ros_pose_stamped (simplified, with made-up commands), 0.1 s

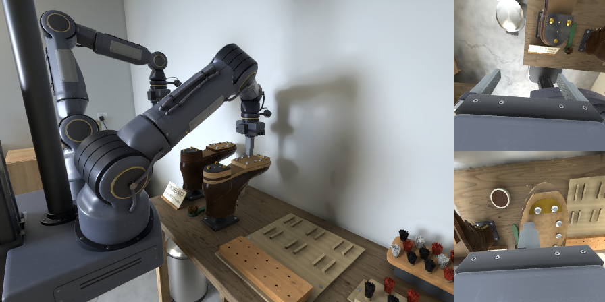R 588 -32 221, 0 0 -100, -1 -100 0, 0. L 365 259 339, 0 0 -100, 0 -100 0, 110. Base. Camera -43 -671 473, 61 75 -27, 78 -63 0
right_pose: {position: {x: 0.5880, y: -0.0324, z: 0.2215}, orientation: {x: 1.000, y: -0.004, z: -0.002, w: 0.002}}
right_gripper: {position: 0.0000}
left_pose: {position: {x: 0.3650, y: 0.2585, z: 0.3390}, orientation: {x: 1.000, y: 0.000, z: -0.002, w: 0.000}}
left_gripper: {position: 0.1100}
base: {forward: 0.0000, left: 0.0000, turn_left: 0.000}

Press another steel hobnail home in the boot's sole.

right_pose: {position: {x: 0.5734, y: -0.0296, z: 0.2266}, orientation: {x: 1.000, y: -0.004, z: -0.001, w: 0.001}}
left_pose: {position: {x: 0.3639, y: 0.2583, z: 0.3402}, orientation: {x: 1.000, y: 0.000, z: -0.001, w: 0.000}}
base: {forward: -0.0001, left: -0.0001, turn_left: 0.000}
